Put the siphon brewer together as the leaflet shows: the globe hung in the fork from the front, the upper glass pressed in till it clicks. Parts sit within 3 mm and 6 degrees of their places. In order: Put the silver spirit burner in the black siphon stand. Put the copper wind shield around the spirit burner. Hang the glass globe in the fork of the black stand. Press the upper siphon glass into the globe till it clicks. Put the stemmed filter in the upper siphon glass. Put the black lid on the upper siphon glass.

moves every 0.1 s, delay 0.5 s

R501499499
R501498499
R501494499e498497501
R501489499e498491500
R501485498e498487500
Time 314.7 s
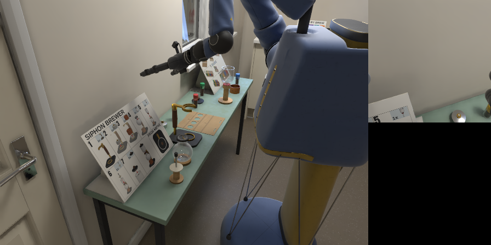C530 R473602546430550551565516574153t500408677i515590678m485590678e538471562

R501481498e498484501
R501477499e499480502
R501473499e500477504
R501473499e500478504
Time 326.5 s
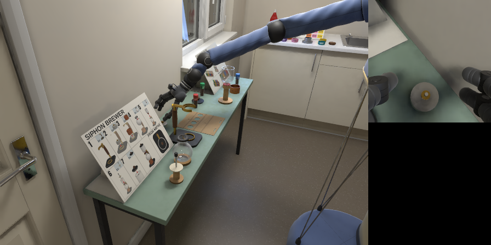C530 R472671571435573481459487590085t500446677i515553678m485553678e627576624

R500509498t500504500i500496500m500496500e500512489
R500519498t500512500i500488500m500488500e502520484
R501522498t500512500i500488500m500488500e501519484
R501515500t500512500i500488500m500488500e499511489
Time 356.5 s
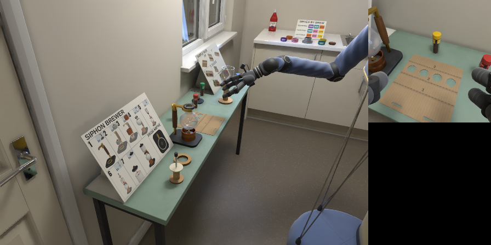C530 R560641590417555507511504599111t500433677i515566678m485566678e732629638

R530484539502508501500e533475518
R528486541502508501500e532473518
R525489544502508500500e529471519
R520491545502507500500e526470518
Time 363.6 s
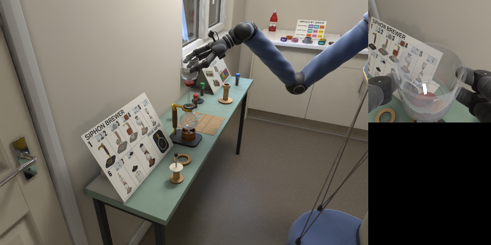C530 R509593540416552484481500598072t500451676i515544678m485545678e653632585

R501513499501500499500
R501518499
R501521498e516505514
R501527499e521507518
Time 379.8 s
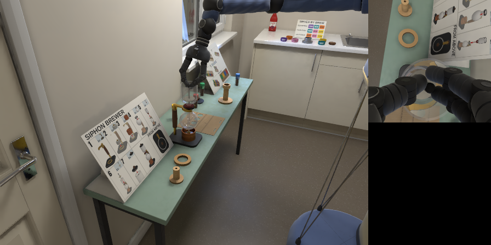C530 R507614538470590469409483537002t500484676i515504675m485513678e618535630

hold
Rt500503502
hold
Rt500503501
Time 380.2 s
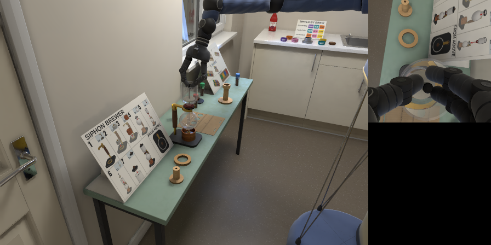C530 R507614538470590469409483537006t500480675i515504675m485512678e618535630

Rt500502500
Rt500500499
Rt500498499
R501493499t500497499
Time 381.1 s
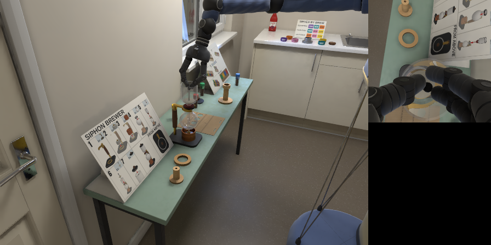C530 R507613538470590469409483537004t500482676i515504675m485513678e618535630

hold
hold
R503491502t500499500i500515503m500506500
R505483509500502501500t500491500i500524503m500515500e506491509
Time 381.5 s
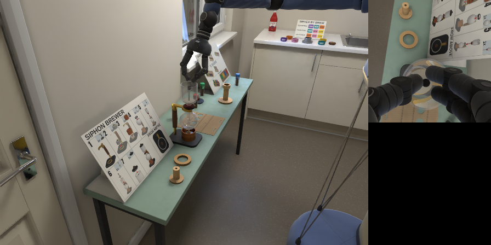C530 R508605539470590469409482537006t500480677i515504675m485513678e619531632

R508482523499505503500t500483499i500529502m500522500e517495522
R511488536498508505500t500479500i500526501m500523501e529503534
R513497545498510507500i500517500m500516500
R512505549498511508500
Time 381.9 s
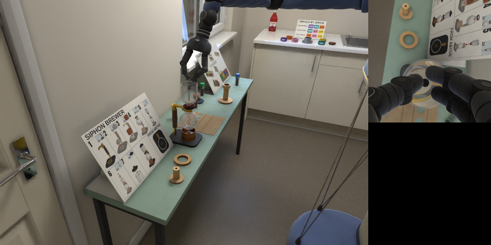C530 R508604540470590469409483537008t500480677i515507676m485514678e619530632

R511514548498512509500
R511520545497513509500m500501500e544526534
R511524543497514509500
R511525543498514509500
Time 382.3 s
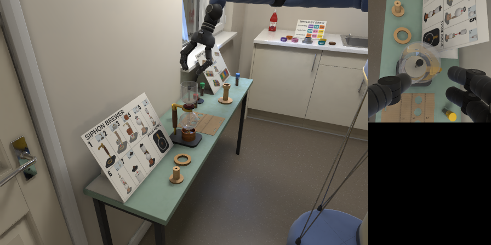C530 R512599554461587471415477547057t500459677i515539678m485539678e630530645

R513527542498514508500
R513526542498514508500e544527521
R513526543498514509500e544523519
R513525543498515509500
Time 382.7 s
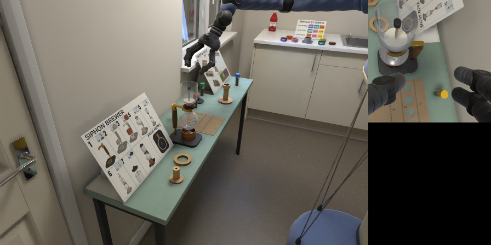C530 R516607575445581477429469563063t500457677i515542678m485542678e649540660

R514526542498515508500
R514525541498515508500e539524510
R513526542498516508500e536521508
R513527542498516507500e532519506
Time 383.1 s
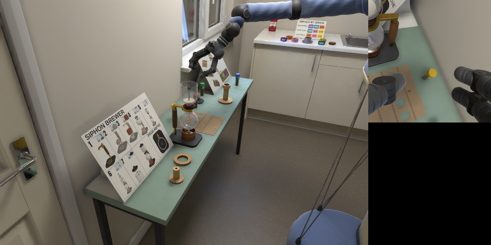C530 R521619594433573488448464577063t500457677i515542678m485542678e667551669

R512528541498515507500e530520504
R511529540498515507500e525520501
R511530540498516506500e521520499
R510530539498516506500e516520497
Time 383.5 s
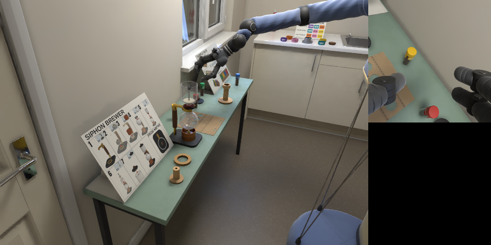C530 R526630614424565502471463588063t500457677i515542678m485542678e683560674

R507533536499516506500e510521495
R503537532499515506500e503523492
R497540523500511505500e494524488
R493540516500507503500e489522487
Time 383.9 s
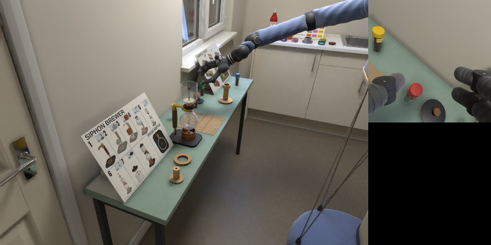C530 R531643632421559517494465594063t500457677i515542678m485542678e694568675

R491533507e488517488
R493522503e490512491
R496509499
hold
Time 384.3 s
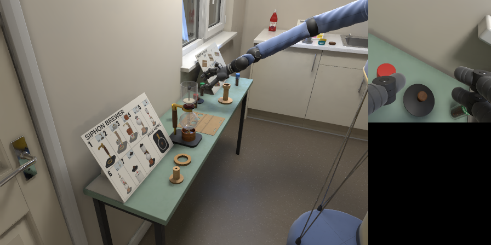C530 R532658647423554532516468593063t500457677i515542678m485542678e696576672

hold
hold
hold
R499498499
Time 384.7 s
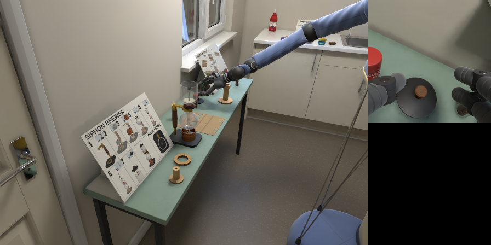C530 R529669650423554534519468593063t500457677i515542678m485542678e692581669

R499498498
R499498498
hold
hold
hold
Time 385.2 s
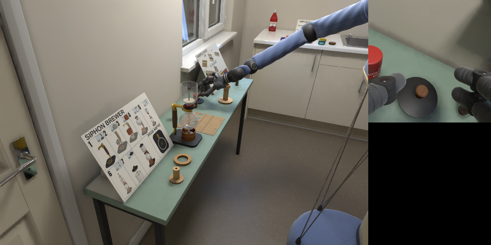C530 R529669650423554534519468593063t500457677i515542678m485542678e692581669

R498506500t500509500i500492500m500492500
R495515501t500512500i500488500m500488500
R493522502t500513500i500488500m500488500e489511491
R493523502t500513500i500488500m500488500e488511490
R493521503t500513500i500488500m500488500e489511490
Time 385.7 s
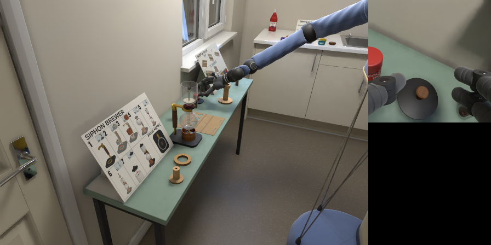C530 R529669650423554534519468593063t500457677i515542678m485542678e692582669

R495516502t500511500i500488500m500488500e491509491
R498508500i500495500m500495500e494506494
Rt500501500i500495500m500501500e497503497
Rt500505498i500498499m500496499
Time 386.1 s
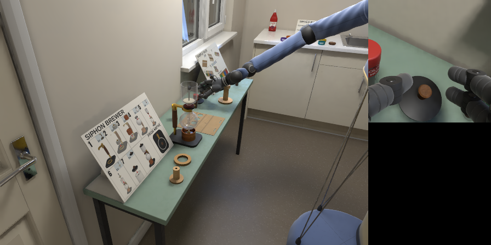C530 R526677651423554534519468593039t500469677i515530678m485530678e688586665

R500499499t500510496i500494498m500491497
Rt500512495i500493497m500488496
hold
Rt500510496i500496498m500487496
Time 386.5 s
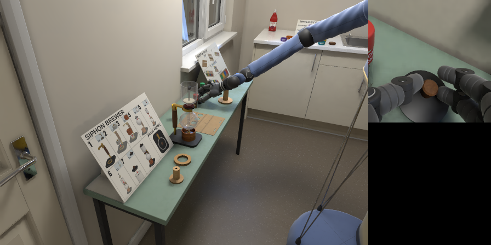C530 R524683652423553534519468593017t500481677i515519678m485521679e686588663

hold
Rt500509497i500499500
hold
Rm500488496
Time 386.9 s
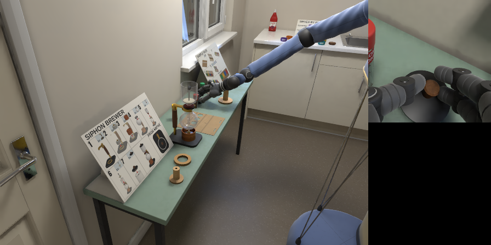C530 R524683652423554534519468593011t500484676i515513676m485521678e686588663

Rt500508497i500501500
Rt500507497m500490497
Rt500506498i500502501
R501498500
Rm500489497
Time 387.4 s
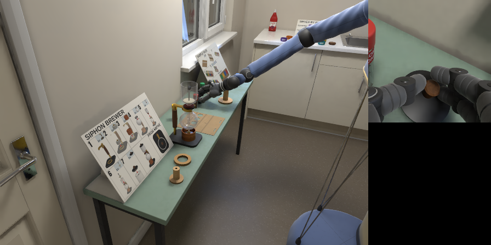C530 R524683651423554534519468593010t500484676i515511675m485521678e686588663

Rm500490497
Rt500506498i500501500m500491497
Rt500505498m500492497
Ri500501500
R501493499m500491497
R501483499m500490497
R503469497500499500500t500506498e507487510
R508456494500497500500t500507498i500499500m500489497e513479516
R511449488500496499500e516476518
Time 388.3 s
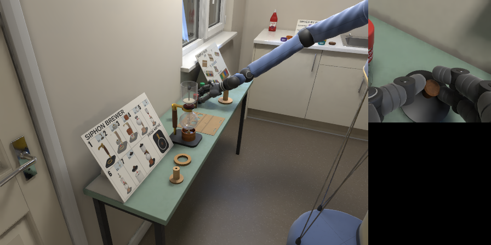C530 R524683652423554534519468593011t500483676i515513676m485521678e686588663

R510448481500494499500e514478515
R504451472500494499500t500506498m500491497e506482510
R497456464501494499500t500504498i500501500m500492497e496487505
R491461458501494499500t500503499i500502501e488492500
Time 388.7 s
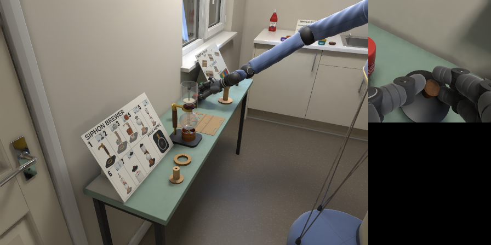C530 R526672651422553533517468593011t500483676i515513676m485521678e690582668

R488465455501494499500i500503501m500493498e484497496
R488466454501495500500i500502501m500492498e485508491
R489467453501494500500t500504498e486511490
R490467453501493500500e483504492
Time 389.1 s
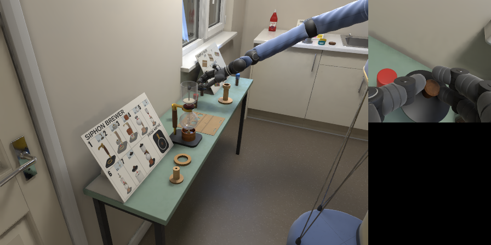C530 R528652640420554527509467594011t500483677i515512676m485521679e693574672

R491467453501493500500m500493498e480497494
R492467452501493501500m500492497e479496493
R491468452501493501500t500506498i500499499
R491469452500492501500i500498499m500491497e482512486
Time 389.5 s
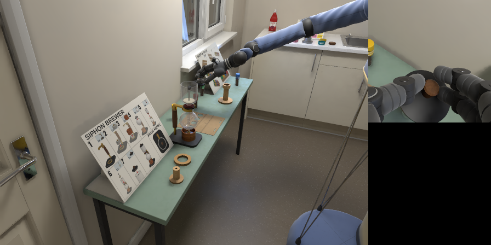C530 R523638621419554521501466594013t500482677i515515677m485520679e687576670

R491469452500492501500t500507498e482514485
R492470453500492501500m500490497e479505487
R491467453500492501500i500499500e475496488
R492468452499492501500m500491497e476506483
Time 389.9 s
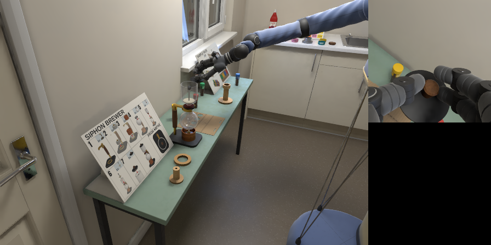C530 R519624601416553513492464593013t500482677i515515677m485520678e678575666

R492470452499493501500t500506498m500492497e477515478
R492475450499493500500t500505498i500501500e474510478
R492478448499492500500t500504498m500493497e474513474
R492484447499492499500t500504499i500502501e474520469
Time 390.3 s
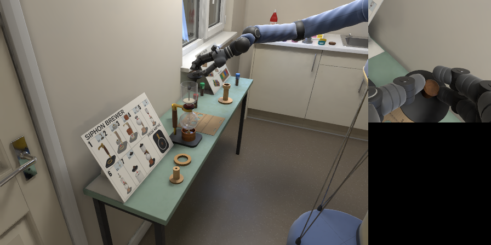C530 R515611580415552503482464592012t500483677i515513676m485520679e668577660

R493492447500493498500m500492497e472515469
R494496454500495498500t500507498i500499500m500490497e475505476
R496498466499496499500e484502484
R499498480m500491497e492501492
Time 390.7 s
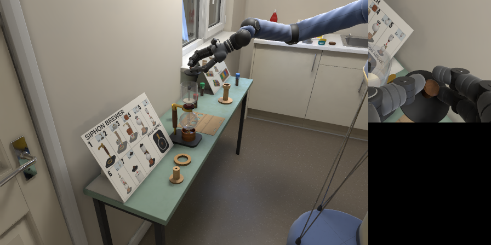C530 R512600559414551493472465589012t500483677i515513676m485520678e657583650

R500498491500499500500t500505498m500492498e497500497
Rt500504498i500501500
Rm500493498
Rt500503499i500502501
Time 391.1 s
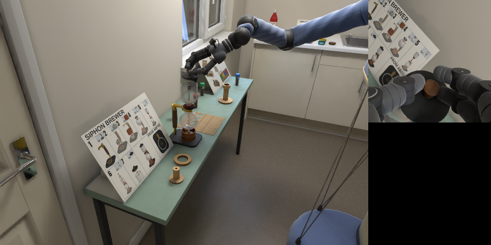C530 R509599540417553486464467587012t500483677i515513677m485520678e647587639

Rt500504499m500492498
R501500499t500506498i500499500m500491497
R501505499t500506498i500499499
R500512498t500505498m500493497
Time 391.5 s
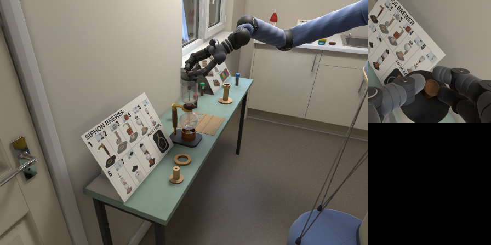C530 R509599538417553485463467587012t500482677i515514677m485520678e646587638

R500514498i500501500m500493498
R500513498t500504499
R501511499t500505498i500500501m500492497
R501508499i500499500m500491497
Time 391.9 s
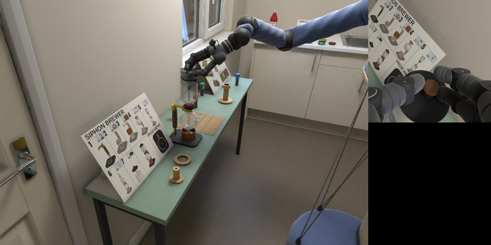C530 R509600538417553485463467587012t500482677i515514677m485520678e646587638

R501504499
Rm500492498
R501499498
hold
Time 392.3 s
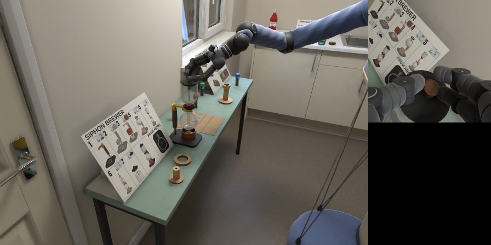C530 R508606538417554485463467587013t500482677i515514677m485520678e648590638

hold
hold
Rt500504499i500501500m500493497
R500499498
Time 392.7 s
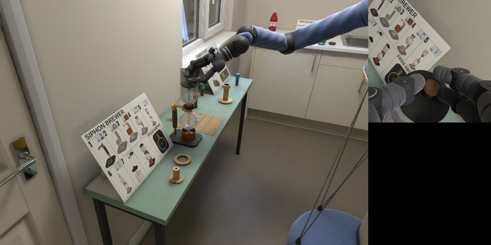C530 R509607538417553485463467587012t500482677i515514677m485520679e649591638

hold
R501499498m500492497
R501499498t500505498i500499500m500491497e500497503
Rt500506498
Rt500503499m500495499
Rt500499500i500501500m500500501
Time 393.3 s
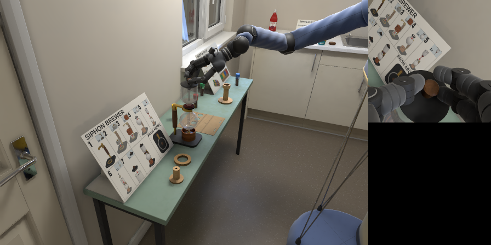C530 R509607538417553485463467587013t500482677i515514677m485520678e649591638

Rt500498500i500502500m500501500
Rt500497500i500504500m500502499
Rt500496500i500505500m500504499
Rt500490500i500509501m500508500
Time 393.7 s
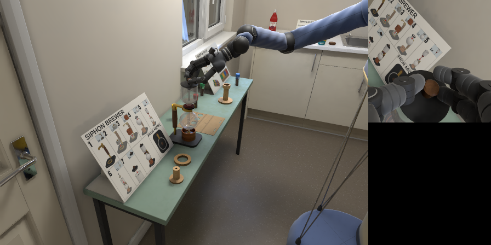C530 R509607538417553485463467587012t500482677i515514677m485520678e649590638

R501496499t500486500i500511501m500509500
R502493499t500486500m500504500
R504489499t500493500
R506484499t500501500i500502500m500499500
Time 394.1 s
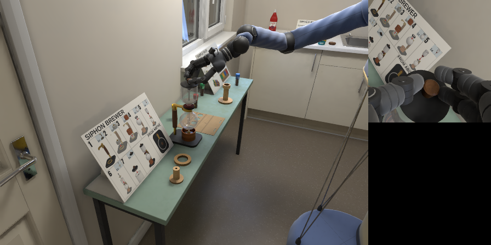C530 R509607538417553485463467587018t500480677i515517677m485523678e649590638

R505485499m500499500
R502492499t500503500i500501500
hold
Rt500501500
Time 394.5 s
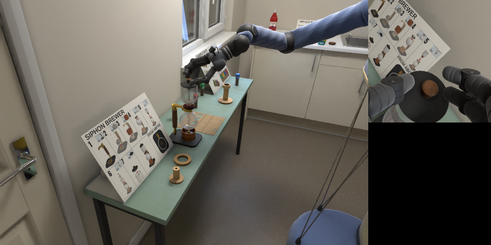C530 R509605538417553485463467587041t500466677i515527678m485530678e648590638

R501498498
R504494499t500491500i500509500m500509500
R508486500500500502500t500485500i500515500m500515500e503494507
R516478502500500503500
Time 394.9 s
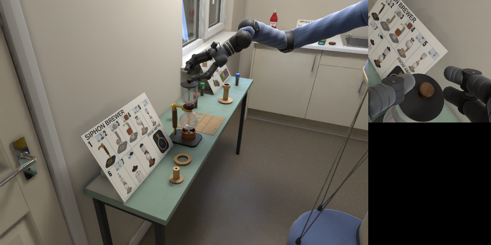C530 R510602538417553485463467587037t500469676i515528678m485529678e648589638

R528473505499499504500i500508500
R537473506499499505500
R541475506499500505500e527498522
R536479504499500504500e523496519
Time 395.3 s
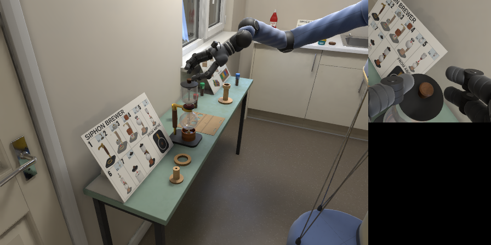C530 R512599539416552485463467587052t500462677i515536678m485537678e648588640

R527485503499500502500
R516492501499500501500
R506496499
hold
